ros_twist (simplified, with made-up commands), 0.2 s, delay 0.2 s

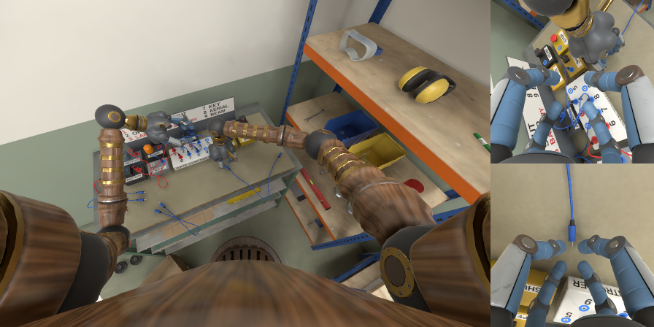R 607 121 68, 0 0 -100, 6 100 0, 34, tips 0 -27 179, 26 0 179, 0 27 179, -26 0 179. L 620 271 292, 34 -62 -70, -88 -48 0, 58, tips 0 39 179, 39 0 179, 0 -39 179, -39 0 179. Base. Head 0 60. Camera 105 4 918, 50 0 -87, 0 -100 0

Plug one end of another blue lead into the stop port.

right_twist: {linear: {x: -0.001, y: -0.003, z: -0.048}, angular: {x: 0.00, y: 0.00, z: 0.00}}
right_gripper: {position: 0.033}
right_thumb: {thumb_x: 0.000, thumb_y: 0.000, thumb_z: 0.000}
right_index: {index_x: 0.000, index_y: 0.000, index_z: 0.000}
right_middle: {middle_x: 0.000, middle_y: 0.000, middle_z: 0.000}
right_ring: {ring_x: 0.000, ring_y: 0.000, ring_z: 0.000}
left_twist: {linear: {x: -0.100, y: -0.051, z: -0.076}, angular: {x: 0.00, y: 0.00, z: 0.00}}
left_gripper: {position: 0.058}
left_thumb: {thumb_x: 0.000, thumb_y: 0.000, thumb_z: 0.000}
left_index: {index_x: 0.000, index_y: 0.000, index_z: 0.000}
left_middle: {middle_x: 0.000, middle_y: 0.000, middle_z: 0.000}
left_ring: {ring_x: 0.000, ring_y: 0.000, ring_z: 0.000}
cmd_vel: {linear: {x: 0.000, y: 0.000}, angular: {z: 0.00}}
head: {pan: 0.00, tilt: 0.00}
